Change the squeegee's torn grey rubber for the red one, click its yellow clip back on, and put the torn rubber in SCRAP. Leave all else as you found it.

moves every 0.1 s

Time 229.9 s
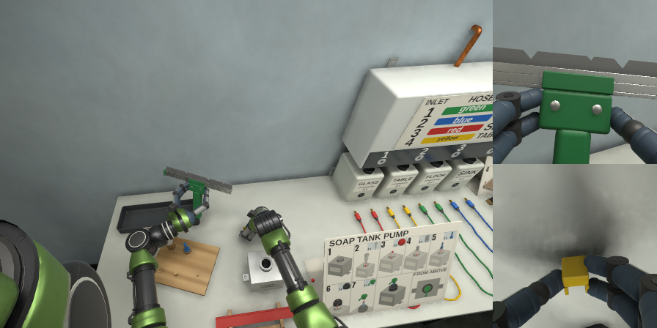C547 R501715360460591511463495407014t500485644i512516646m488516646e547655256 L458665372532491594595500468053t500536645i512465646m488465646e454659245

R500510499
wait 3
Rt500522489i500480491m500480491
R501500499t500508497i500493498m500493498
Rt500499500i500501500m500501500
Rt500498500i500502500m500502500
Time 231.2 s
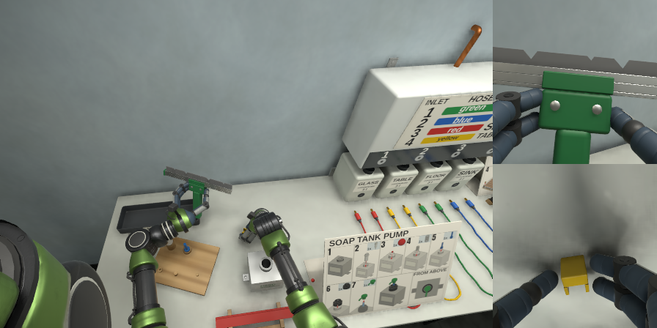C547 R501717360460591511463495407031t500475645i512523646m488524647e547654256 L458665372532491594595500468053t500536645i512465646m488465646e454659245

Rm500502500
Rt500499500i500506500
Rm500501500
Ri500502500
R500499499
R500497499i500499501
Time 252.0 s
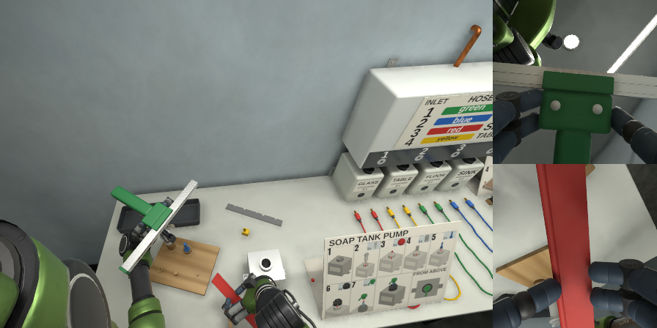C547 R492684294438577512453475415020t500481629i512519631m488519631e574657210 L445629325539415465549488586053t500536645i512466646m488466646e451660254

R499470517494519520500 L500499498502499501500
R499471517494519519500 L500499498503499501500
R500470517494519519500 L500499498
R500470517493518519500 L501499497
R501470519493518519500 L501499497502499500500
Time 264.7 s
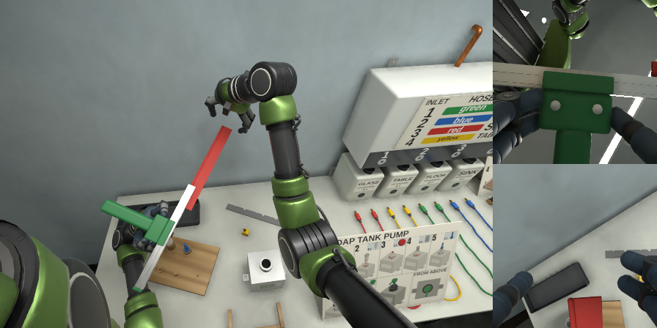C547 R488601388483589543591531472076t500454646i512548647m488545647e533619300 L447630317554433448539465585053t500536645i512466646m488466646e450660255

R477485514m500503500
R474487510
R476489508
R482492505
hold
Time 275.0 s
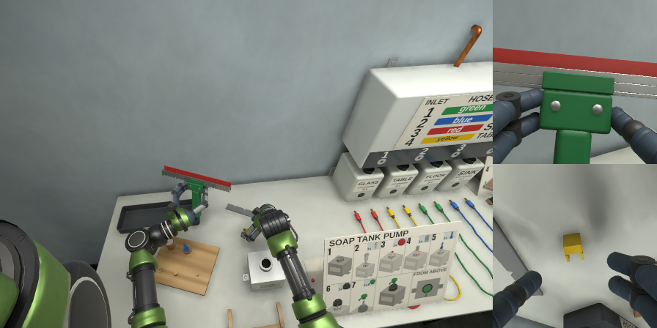C547 R506705358459590517461499408057t500462645i512536647m488537647e550656251 L457665373531491595595499469053t500536645i512466646m488466646e454659246

L503502499499501501500
hold
hold
L501498499
hold
hold
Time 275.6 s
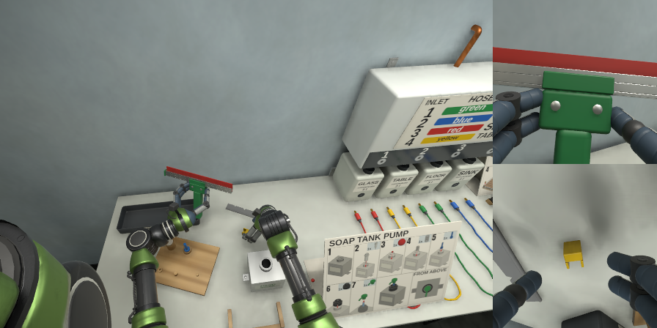C547 R506705357461591516462500408057t500462645i512536647m488537647e550656251 L458666373532492594595500468053t500536645i512466646m488466646e454659246

R501499500
R500499500 L501498499
hold
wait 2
R499504500501499500500t500504500i500496500m500496500
R497508501501498500500t500505500i500495500m500495500
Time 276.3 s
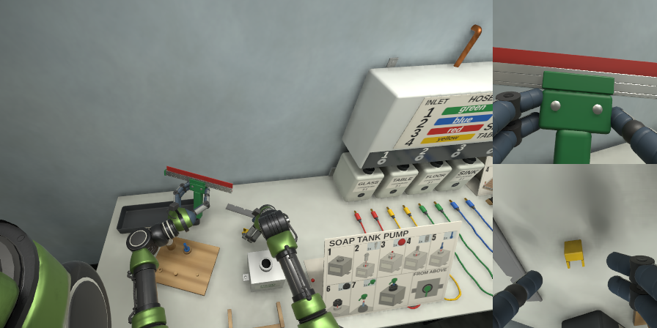C547 R506706358461591516462500408054t500464645i512535647m488535647e550656251 L458666373532492594595500468053t500536645i512466646m488466646e454659246

R495514502502496500500t500505500i500495500m500495500
R493517503502496501500t500505500i500495500m500495500
R493519503502496501500t500505500i500495500m500495500
R492518503t500505500i500495500m500495500
R493516502t500505500i500495500m500495500
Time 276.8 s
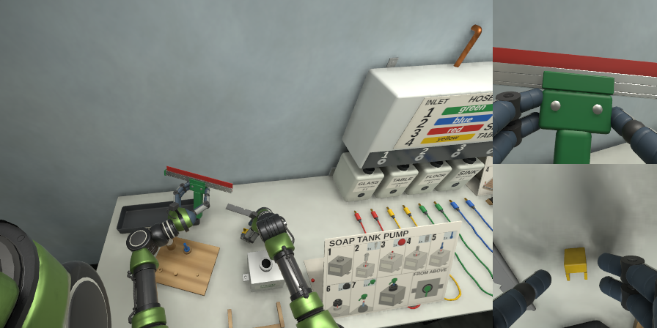C547 R503713359460590516466502406039t500471645i512528647m488528647e549656252 L458666373532492594595500468053t500536645i512466646m488466646e454659246

R494514501t500505500i500495500m500495500
R496511500t500505500i500495500m500495500
R497507500t500505500i500495500m500495500
R498504500t500505500i500495500m500495500
Rt500505500i500495500m500495500
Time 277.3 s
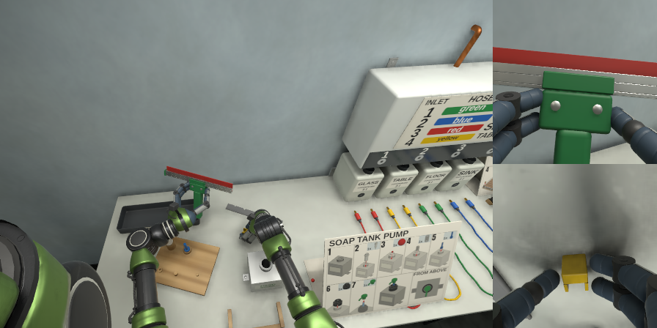C547 R501716360460590516467502406025t500479645i512521647m488521647e548655254 L458666373532492594595500468053t500536645i512466646m488466646e454659246

Rt500505500i500495500m500495500
Rt500505500i500495500m500495500
Rt500505500i500495500m500495500
Rt500501500i500499500m500499500
Rt500513494i500490496m500490496
Rt500525487i500481492m500480491
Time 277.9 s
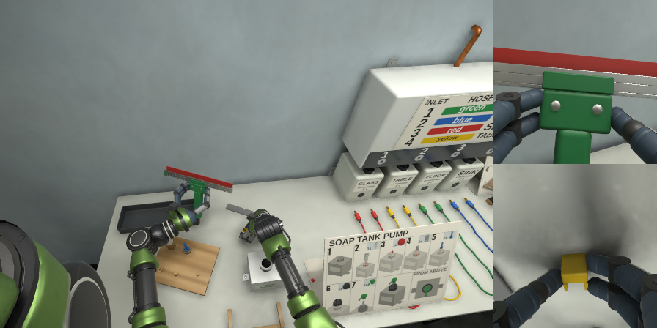C547 R501716360459590516466501406017t500483645i512517646m488517647e548655254 L458666373532492594595500468053t500536645i512466646m488466646e454659246

R501500499t500532481i500474488m500474487
R501497499t500530482
R501492499t500529483i500474488m500473487
R501481499t500527485i500475489m500475488
R501469499499500500500t500521490i500479492m500479491 L501498498
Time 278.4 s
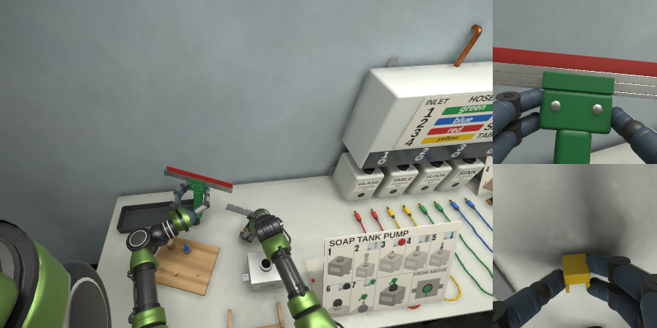C547 R501715360460590516466502406014t500486644i512517646m488517646e548655254 L458666373532492594595500468053t500536645i512466646m488466646e454659246

R501455500496500501500t500520491i500481493m500480492
R501443502493500502500i500480492
R501434505489500503500
R501429506487499504500t500522489i500479491m500479491
R501427506485499504500t500525487i500477490m500477489
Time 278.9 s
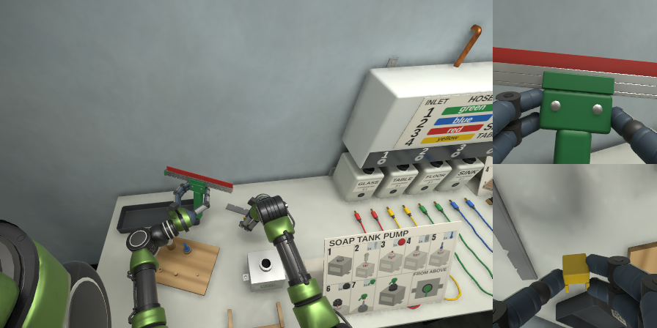C547 R501694361457590508466492406015t500485644i512517646m488517647e547654259 L458666373532492594595500468053t500536645i512466646m488466646e454659246

R502426505485499505500t500528485i500474488m500474488
R501425505485499505500t500529483i500473487m500473486
R501427505485500505500m500473487
R496437506487500504500t500529484
R491451507490500503500t500526486i500475488m500475488
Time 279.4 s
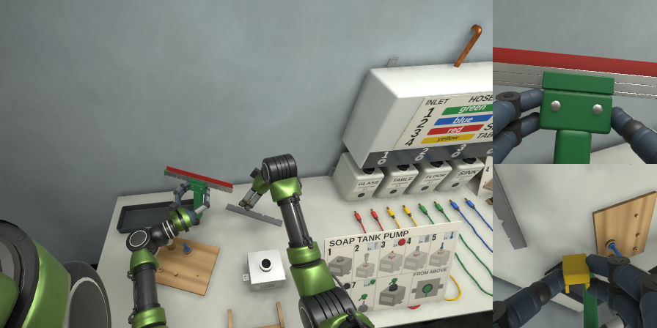C547 R501666363452587490468472410014t500485644i512517646m488517646e544645276 L458666373532492594595500468053t500536645i512466646m488466646e454659245

R486470507t500521490i500479491m500479491
R484484506497499501500t500520491i500480492m500480492
R488494503
hold
R498499500500500500500
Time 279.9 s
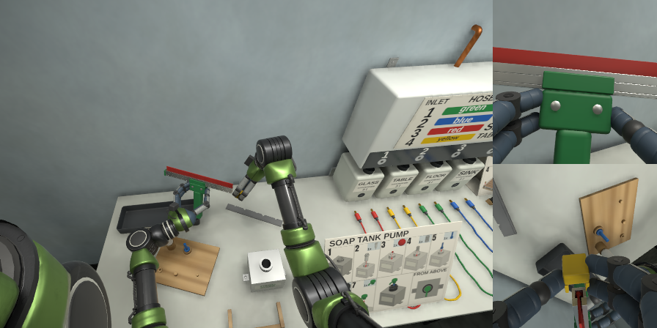C547 R496659366450586485469466411015t500485644i512517646m488517647e541640282 L459666373532492594595500468053t500536645i512466646m488466646e454659245

R500499499
hold
hold
R499498500499499501500
R497498501497498503500
R494497502496497503500
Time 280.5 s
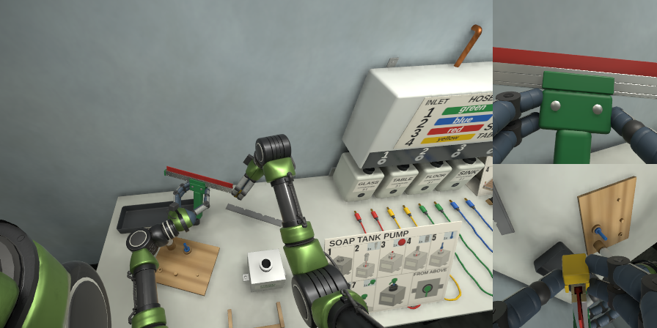C547 R495658366449585483470465411015t500485644i512517646m488517647e541639283 L458666373532492594595500468053t500536645i512466646m488466646e454659245

R492498502496497503500
R491497503
R490498503
R490496503
R490495503
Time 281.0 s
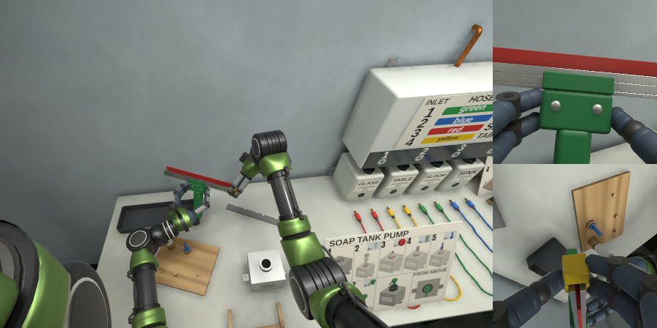C547 R492658368448583479473461412015t500485644i512517646m488517647e540636286 L458666373532492594595500468053t500536645i512466646m488466646e454659245

R490495503
R489497503
R486498504t500521490i500479491m500479490
R483498504t500524488i500477489m500476489 Lt500467490i500530491m500531490
R483499504t500527486i500474488m500474487
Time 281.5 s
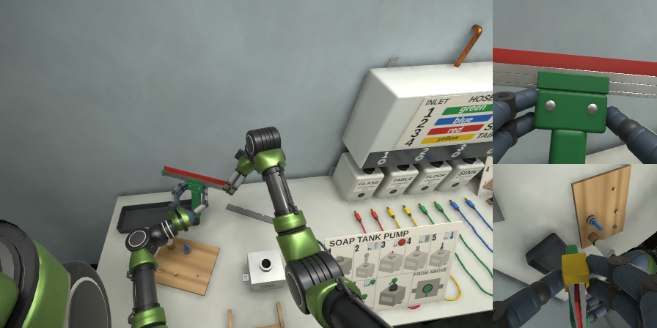C547 R488657369449583479473461412014t500485644i512516646m488516646e538634288 L457666373531492595595499469053t500532645i512461646m488461646e454659245

R483499503t500529484i500474487m500473486 Lt500471491i500534490
Rt500530483i500475489m500474488 Lt500469487i500533493m500533493
hold
hold
hold
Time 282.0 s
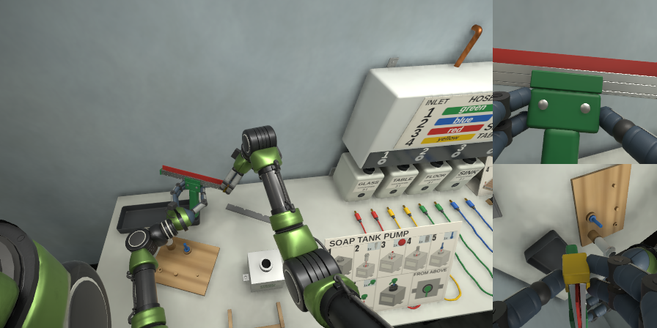C547 R486657370449583479473461412014t500486644i512517646m488517646e536633289 L457666374529492595596499471053t500526644i512456646m488456646e454659245

hold
R497499499
R501499497
R507499495501500501500
R512500494
R515500494
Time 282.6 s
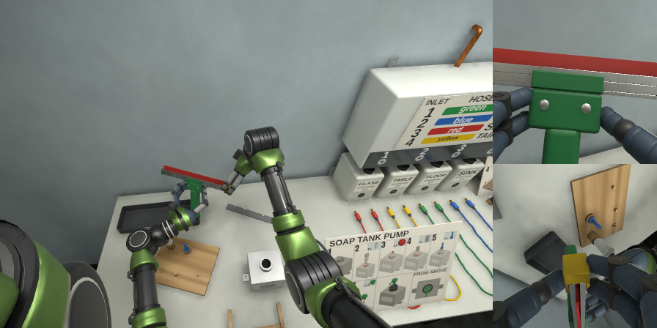C547 R488657369448583479473461412014t500486644i512517646m488517646e537634288 L458666373530492595595499470053t500528644i512457647m488458647e454659245

R515499494
Li500532492m500532492
R508498497 Li500529493m500529493
hold
hold
